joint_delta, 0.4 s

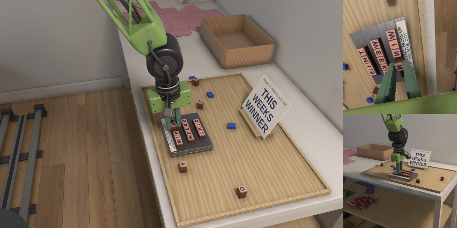R joints 1 41 109 2 24 83, 841 -17 46, 11 1 -99, -99 -7 -11, 17. Torso joints 607. Camera 725 -653 651, 13 75 -65, 98 -17 -1

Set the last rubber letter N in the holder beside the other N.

R499504498488503516494
